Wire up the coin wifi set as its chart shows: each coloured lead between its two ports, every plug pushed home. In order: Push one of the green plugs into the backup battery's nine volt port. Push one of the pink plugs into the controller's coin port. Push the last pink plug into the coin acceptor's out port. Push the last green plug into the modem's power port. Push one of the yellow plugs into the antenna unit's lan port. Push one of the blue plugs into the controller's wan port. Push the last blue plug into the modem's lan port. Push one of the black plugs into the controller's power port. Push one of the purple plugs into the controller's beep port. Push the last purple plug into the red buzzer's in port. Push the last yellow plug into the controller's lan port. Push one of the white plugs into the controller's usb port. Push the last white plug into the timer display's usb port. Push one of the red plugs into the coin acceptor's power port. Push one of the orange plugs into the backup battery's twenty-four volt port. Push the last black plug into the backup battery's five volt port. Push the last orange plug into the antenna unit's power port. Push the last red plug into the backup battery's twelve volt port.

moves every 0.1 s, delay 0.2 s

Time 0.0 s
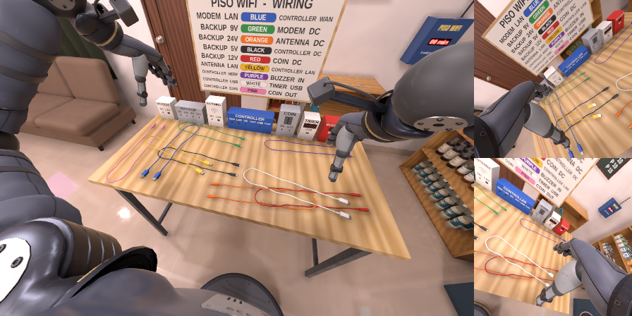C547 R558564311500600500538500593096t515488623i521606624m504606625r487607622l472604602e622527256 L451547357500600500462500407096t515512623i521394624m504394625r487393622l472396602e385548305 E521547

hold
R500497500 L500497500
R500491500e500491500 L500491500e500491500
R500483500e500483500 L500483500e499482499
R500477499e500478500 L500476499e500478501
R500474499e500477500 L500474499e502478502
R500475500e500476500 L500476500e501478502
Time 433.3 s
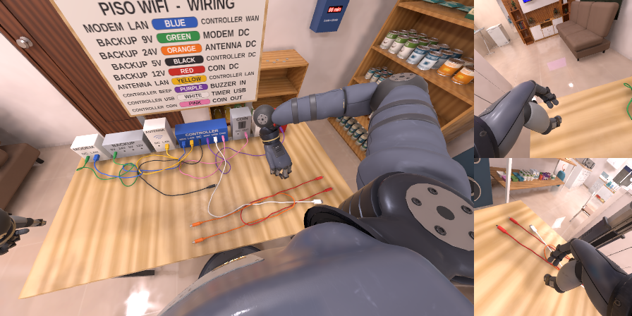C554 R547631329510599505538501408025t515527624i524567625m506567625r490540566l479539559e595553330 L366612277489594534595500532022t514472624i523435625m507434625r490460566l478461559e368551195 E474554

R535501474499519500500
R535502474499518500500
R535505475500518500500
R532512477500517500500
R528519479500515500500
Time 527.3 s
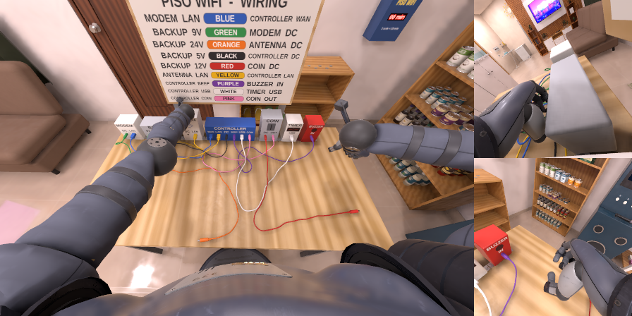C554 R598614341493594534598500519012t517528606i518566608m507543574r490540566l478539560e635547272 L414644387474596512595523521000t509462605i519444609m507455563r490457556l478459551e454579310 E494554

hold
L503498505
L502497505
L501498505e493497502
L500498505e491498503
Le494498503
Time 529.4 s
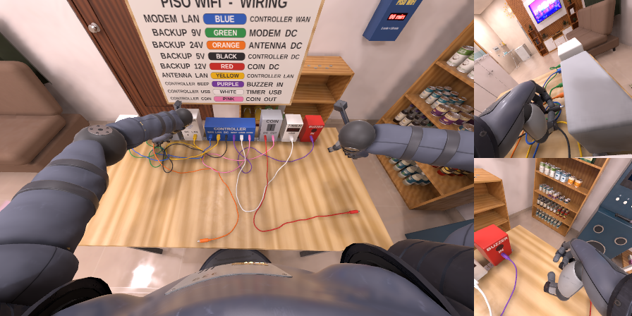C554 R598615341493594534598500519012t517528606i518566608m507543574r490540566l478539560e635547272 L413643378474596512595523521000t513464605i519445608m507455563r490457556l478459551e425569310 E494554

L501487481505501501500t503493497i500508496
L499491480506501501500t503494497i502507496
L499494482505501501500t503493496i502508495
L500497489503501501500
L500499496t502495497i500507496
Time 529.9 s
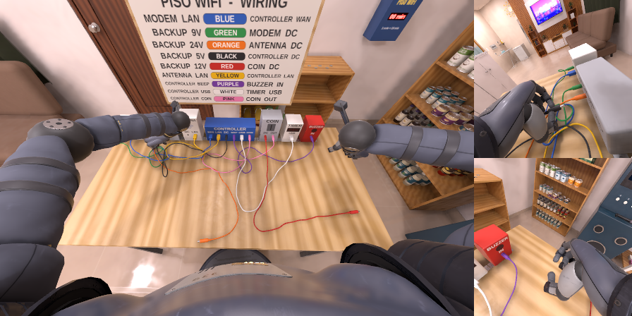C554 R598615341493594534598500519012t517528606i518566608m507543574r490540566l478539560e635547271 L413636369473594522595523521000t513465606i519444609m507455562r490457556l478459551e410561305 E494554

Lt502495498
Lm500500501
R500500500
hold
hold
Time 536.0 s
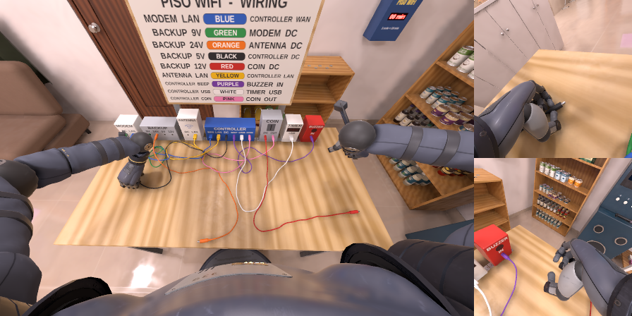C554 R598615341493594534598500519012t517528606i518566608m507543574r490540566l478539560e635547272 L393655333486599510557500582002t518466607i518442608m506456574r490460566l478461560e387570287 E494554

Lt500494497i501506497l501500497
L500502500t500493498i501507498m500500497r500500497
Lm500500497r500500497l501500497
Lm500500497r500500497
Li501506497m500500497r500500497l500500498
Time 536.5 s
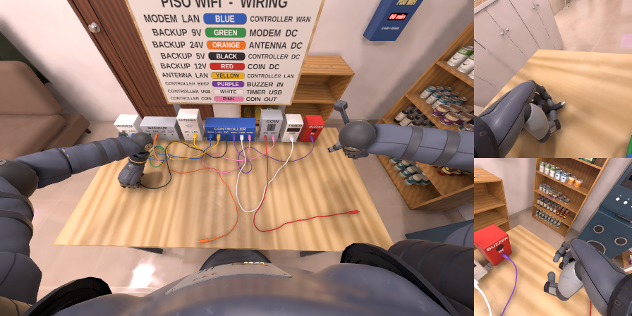C554 R598615341493594534598500519012t517528606i518566608m507543574r490540566l478539560e635547271 L393655332486599510557500582000t518465605i519444607m506456570r490460562l479461557e387570287 E494554

L500501500t501491496i502509496m500500497r500500497l500500498
L500497500t501490495i502510495m500500497l500500498
L500492501t502489495i502511495m500500497r500499498l500499498
L500484502500502500500t501491496i500508495
L500480503500505500500t501495498i498505497m500499498r499499498l500499499
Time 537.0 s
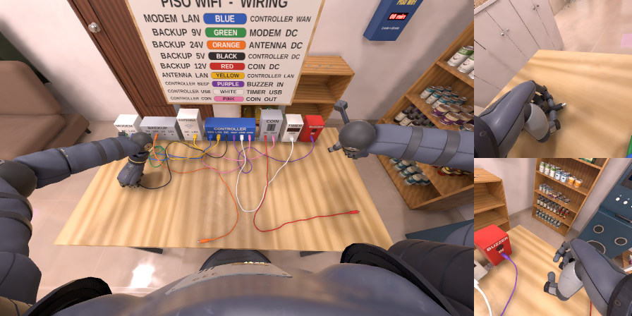C554 R598615341493594534598500519012t517528606i518566608m507543574r490540566l478539560e635547271 L394654332486599510557500582000t517465606i522445608m506456565r491460558l479460553e387569286 E494554

L501482506501509501500r499499499l500499499
L502485509501513501500m500499499
L502488511500517501500r500498499l500499499
L501488513501518501500
L502489513501518501500
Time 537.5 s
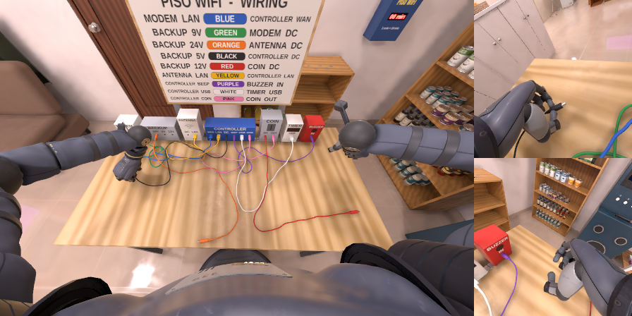C554 R598615341493594534598500519012t517528606i518566608m507543574r490540566l478539560e635547271 L394646336487598513569500572001t518465606i519444608m506455563r490459557l478459551e385565286 E494554

L504490515501518501500
L506492517500518503500
L510493520500517504500
L515495522500516505500
L518496524501515507500
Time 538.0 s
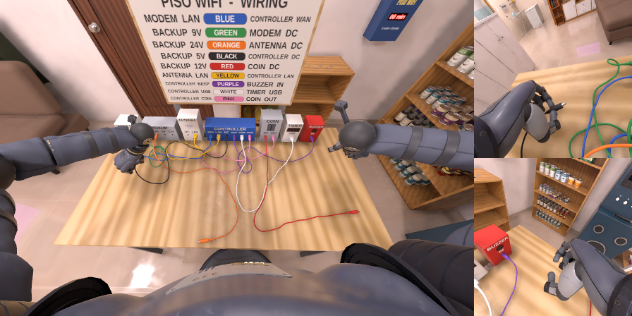C554 R598615341493594534598500519012t517528606i518566608m507543574r490540566l478539560e635547271 L397640345489598517590503543001t518465606i519444608m506455563r490457556l478458551e386561288 E494554

L518496525501515507500
L518496525501515507500
L518497525501515507500
L518497524502515507500
L518497523502515506500
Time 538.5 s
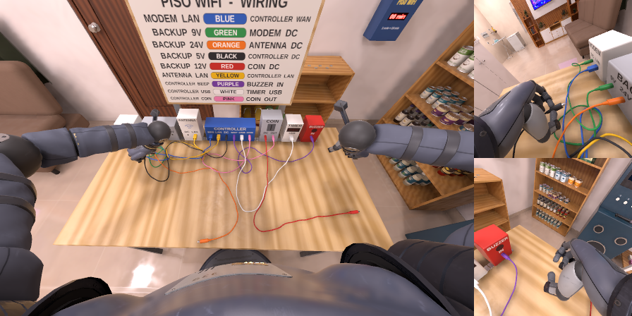C554 R598615341493594534598500519012t517528606i518566608m507543574r490540566l478539560e635547271 L406638358482596522598514516001t518465606i519444608m506455563r490457556l478458551e395560296 E494554

L515497520502513506500
L511498515502509504500
L507499509501505502500
hold
L500500501500501500500
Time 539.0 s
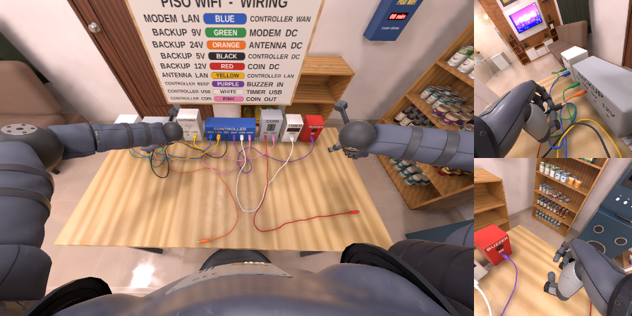C554 R598615341493594534598500519012t517528606i518566608m507543574r490540566l478539560e635547271 L413637368479593529597522498001t518465606i519444608m506455563r490457556l478458551e401560301 E494554

hold
L500499500
hold
hold
hold
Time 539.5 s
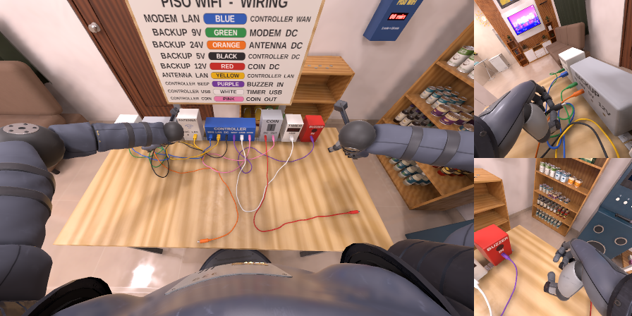C554 R598615341493594534598500519012t517528606i518566608m507543574r490540566l478539560e635547271 L414637368479593529597522497001t518465606i519444608m506455563r490457556l478458551e401560301 E494554

L500503507498499500500
L500505515496497500500
L500508521495496500500
L500511522494496501500
L500515519495497500500t502494497
L500516515496497500500t502493497i501507497
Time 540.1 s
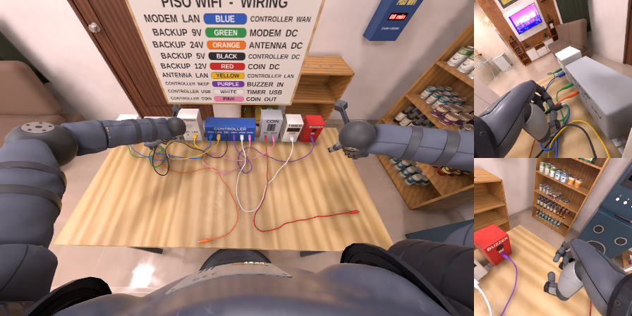C554 R598615341493594534598500519012t517528606i518566608m507543574r490540566l478539560e635547271 L414639373479595524597522499001t518465606i519444608m506455563r490457556l478458551e407562304 E494554

L500511511t502491496i502508496
L500505510t502490496i502509495
L500500509t501492496i501508495
L500500506t501495498i500505497
L500500504
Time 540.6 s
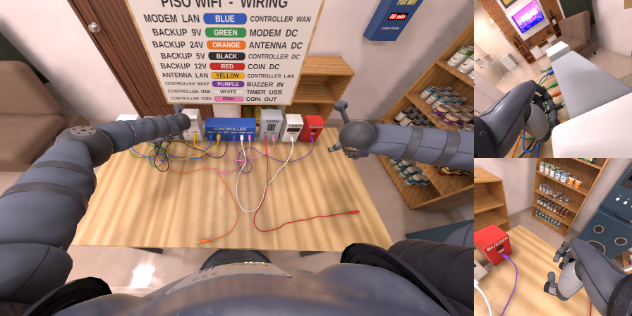C554 R598615341493594534598500519012t517528606i518566608m507543574r490540566l478539560e635547271 L414645381477596517597523502000t518465606i520444608m506455563r490457556l478458551e419569308 E494554

L499500503
L500500503t501493497i501506496
Lt502492497i502507496
L500500502t503491496i502509495
Lt503490495
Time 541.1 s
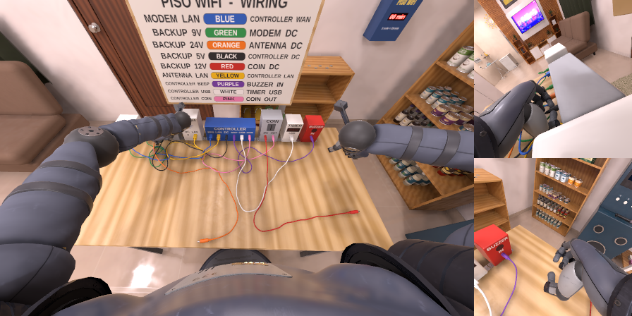C554 R598615341493594534598500519012t517528606i518566608m507543574r490540566l478539560e635547272 L414645383477596517597523502001t517465606i519444608m506455563r490457556l478458551e422570309 E494554

Lt502489495i501511494
Lt503489494i502511493
Lt503486493i503513492
Lt504482490i504517489
Lt504481489i504517488
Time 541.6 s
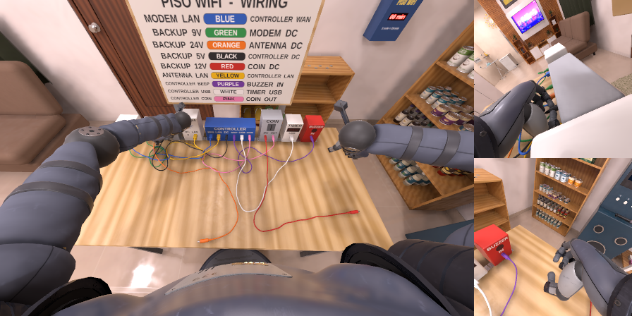C554 R598615341493594534598500519012t517528606i518566608m507543574r490540566l478539560e635547272 L414645383477596517597523502000t517465606i519444608m506455563r490457556l478458551e422569309 E494554

L500499504i504518488
L501499506
L502499507
L502500508
L501500509
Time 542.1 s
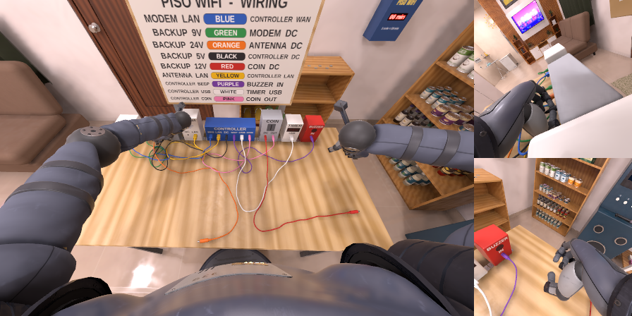C554 R598615341493594534598500519012t517528606i518566608m507543574r490540566l478539560e635547272 L414645384477596517597523502000t517464606i519444608m506455563r490457556l478458551e423570309 E494554

L501500510
L501499511
L501500509
Lt504481489
L501499508
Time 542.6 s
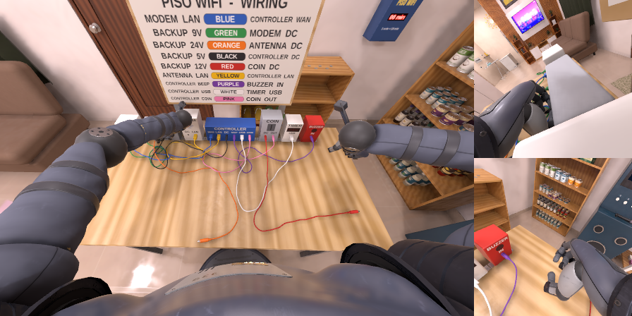C554 R598615341493594534598500519012t517528606i518566608m507543574r490540566l478539560e635547272 L414645386477596517597523502000t516464605i519444608m506455563r490457556l478458551e426571310 E494554

hold
hold
L501499503t504486492i503515491
L501499500t502495498i501506498
L501499500t500501500i500499500
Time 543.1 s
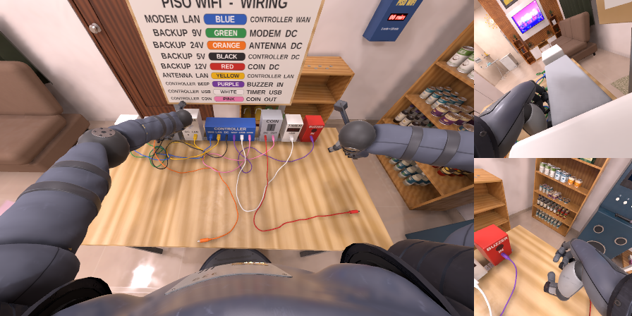C554 R598614341493594534598500519012t517528606i518566608m507543574r490540566l478539560e635547272 L414645387477596517597523502000t514464605i519444608m506455563r490457556l478458551e427571310 E494554

L501499500t500502500i500498499
L501496500t500503501i500497499
L501491498t500504501i500497499
L503483492500498500500t501506501i499493500m500501505r500502504l500502504
R499499500 L506477486500495499500t502504500m500501506r500501504l500501503
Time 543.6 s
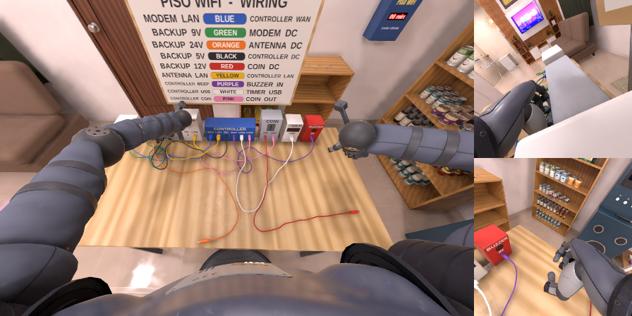C554 R598615341493594534598500519012t517528606i518566608m507543574r490540566l478539560e635547271 L414644385477596517597523502003t514466606i518441608m506455563r490457556l478458551e424570309 E494554

L512476477500490498500t502502500m500500506r500502507l501502506
L519481468500486498500t502500500m500500506
R501500499 L525490462499484498500m500500505r500500503l500500503
L527496459499482498500t501500500r500500502l500500502e499495500
L529499457500481497500m500500502r500500502l500500502e503490503
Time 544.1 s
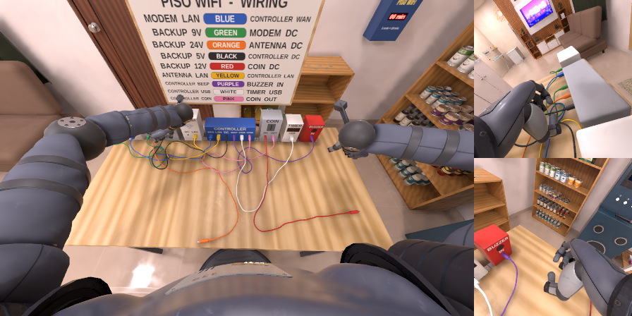C554 R598615341493594534598500519012t517528606i518566608m507543574r490540566l478539560e635547272 L419634376477596515597521514011t516471607i518434608m506456570r490460563l479461557e418562309 E494554

L529499456501481497500e504485504
L528500455500480498500r500500501e505483503
R500500500 L528500455500480498500e506482503
L528500456500480497500e506483503
L528501456500480497500e506486503
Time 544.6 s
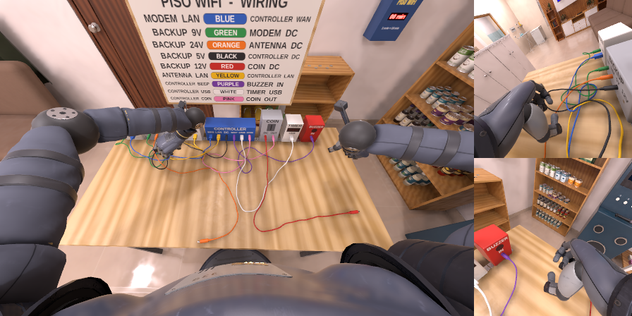C554 R598615341493594534598500519012t517528606i518566608m507543574r490540566l478539560e635547271 L435633351477597508586516549011t517472607i517434608m506456574r490460565l478461559e419555310 E494554

L528501456501480498500e502494501
L528500456501480498500e497501499
L527500456501480498500e495503498
L527500456501481498500
L528500455501481498500
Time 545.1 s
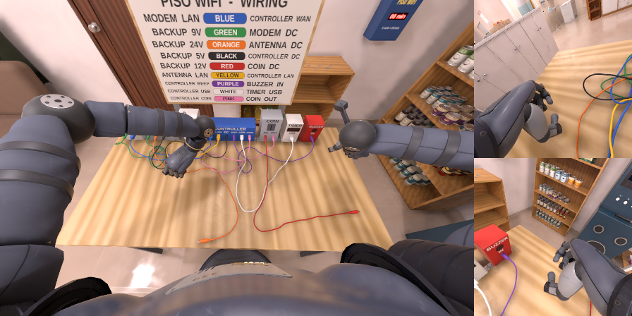C554 R598615341493594534598500519012t517528606i518566608m507543574r490540566l478539560e635547271 L448633330479598504567512573011t517472607i517434608m506456574r490459566l478461559e419551310 E494554

L529501455502480498500
L528501456502480498500
L528501456502480498500
L528500456502480499500
L528500456502480499500e497513498
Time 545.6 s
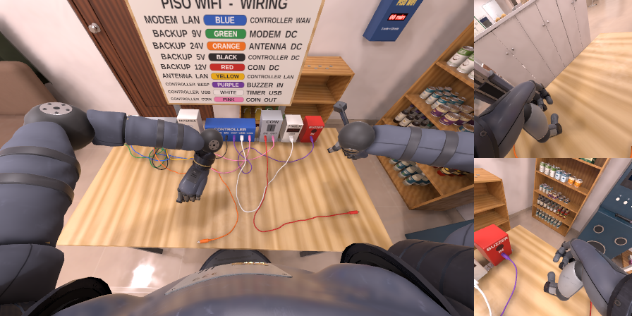C554 R598616341493594534598500519012t517528606i518566608m507543574r490540566l478539560e635547271 L462634306481598501538507592011t517472607i517434608m506456574r490459566l478461559e417555309 E494554

L528502456502481499500
L527505458502481499500
L524512462501483499500
L521519467501485499500
L515520476501489499500
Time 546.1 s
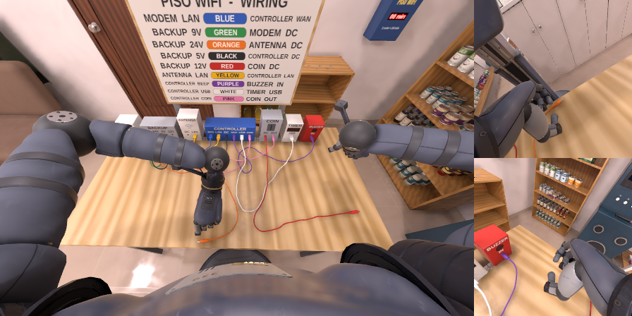C554 R598615341493594534598500519012t517528606i518566608m507543574r490540566l478539560e635547271 L476634283482598499505502600011t517472607i517434608m506456574r490459566l478461559e417560309 E494554

L509517485501493499500
L504510493
hold
hold
hold
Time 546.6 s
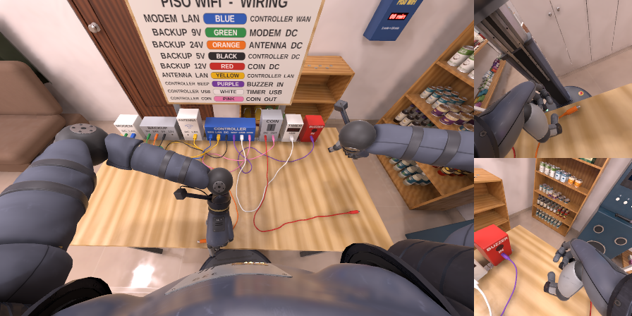C554 R598615341493594534598500519012t517528606i518566608m507543574r490540566l478539560e635547271 L483642272483599498488500599011t517472607i517434608m506456574r490459566l478461559e420567308 E494554

L495506500
L490514500500499500500
L486520500500498500500
L485521500
L490519500500499500500
L496516501
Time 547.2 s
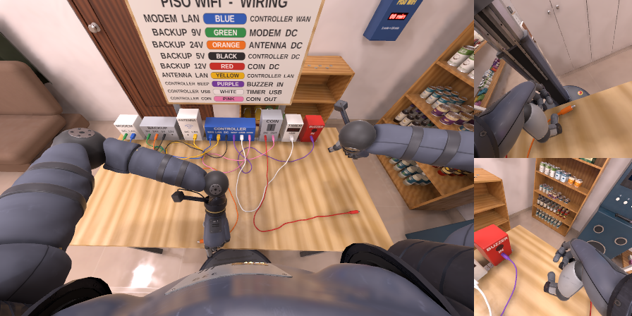C554 R598615341493594534598500519012t517528606i518566608m507543574r490540566l478539560e635547271 L479647272483599498487500599011t517472607i517434608m506456574r490459566l478461559e417570307 E494554

L500512500
L501509500
L500505500
hold
hold
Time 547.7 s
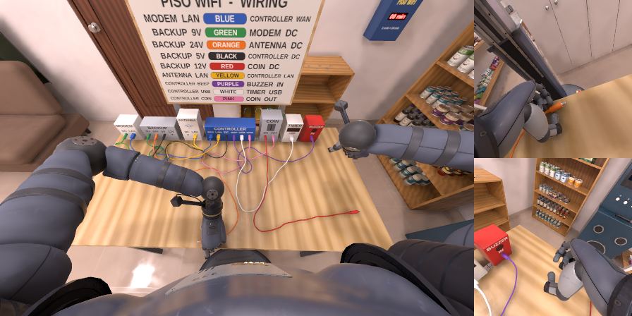C554 R598615341493594534598500519012t517528606i518566608m507543574r490540566l478539560e635547271 L477655273483599498486500599011t518471606i518434608m506456574r490459566l478461559e415574305 E494554

Lt500496500i500504500
Li500505500
hold
Lt500497501i501504501
Li501504501
Li501504501
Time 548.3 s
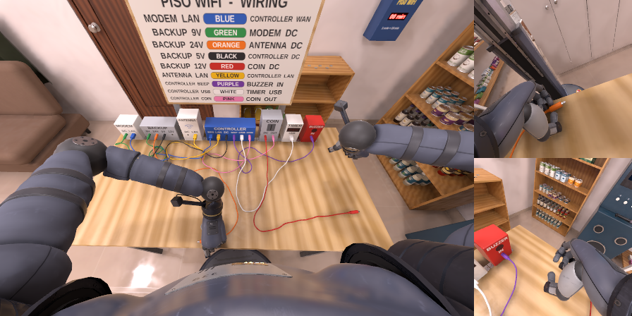C554 R598615341493594534598500519012t517528606i518566608m507543574r490540566l478539560e635547271 L477655273483599498486500599006t518469606i518438607m506456574r490459566l478461559e415574305 E494554

Lt500497500i500505500
Li499500500
Lt500500499i500501499
Lt500497498i500504498m500500498r500500498l501500498
Lt500495498i501507497m500500497r500500497
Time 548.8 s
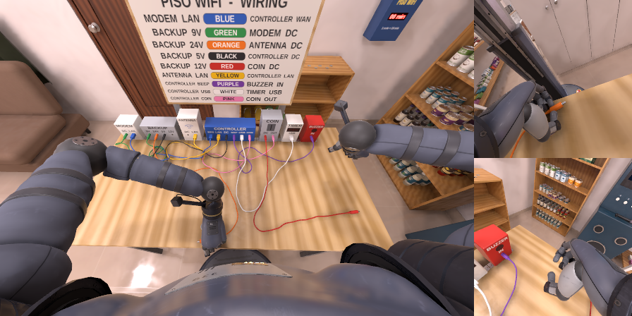C554 R598615341493594534598500519012t517528606i518566608m507543574r490540566l478539560e635547271 L477655273483599498486500599002t518466606i518442607m506456574r490459566l478461559e415574305 E494554

Lt501494498m500500497l501500497
Lt501494498i501507498m500500497r500500497
Lt501493498m500500497r500500497l501500498
Lm500500497l500500498
Lm500500497r500500497l500500498
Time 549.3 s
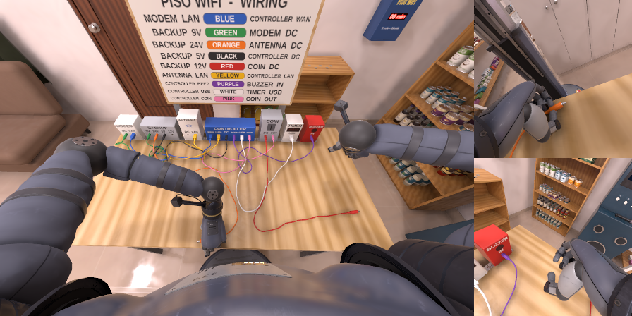C554 R598615341493594534598500519012t517528606i518566608m507543574r490540566l478539560e635547271 L477655272483599497486500599000t518465605i519444607m506456570r490460562l479461556e415574305 E494554

hold
Lt501492496i502508496m500500497r500499497l500499498
L500498500t501490495i502510495m500500497l500499498
L499493500m500500497
L498486501500502500500t501491496i501509495m500499498r499499499l500499499
